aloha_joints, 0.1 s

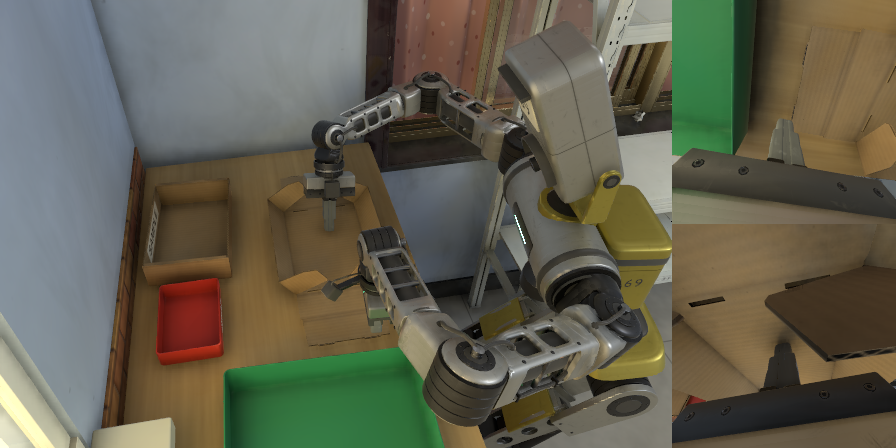R joints 89 62 -92 98 -70 73 -68, 454 -232 18, 2 43 -90, -98 -16 -10, 0. L joints 113 31 -105 113 -73 80 -98, 371 88 62, -1 0 -100, 8 -100 0, 0. Torso joints 224. Base. Camera 453 740 940, -1 -73 -69, -100 2 -1
[1.965, 0.549, -1.837, 1.975, -1.267, 1.398, -1.713, 0.00, 1.562, 1.080, -1.599, 1.715, -1.225, 1.266, -1.181, 0.00, 0.224, 0.000, 0.000, 0.000]

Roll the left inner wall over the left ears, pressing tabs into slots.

[1.950, 0.548, -1.849, 1.969, -1.276, 1.388, -1.729, 0.00, 1.542, 1.073, -1.614, 1.708, -1.241, 1.248, -1.185, 0.00, 0.222, 0.000, 0.000, 0.000]
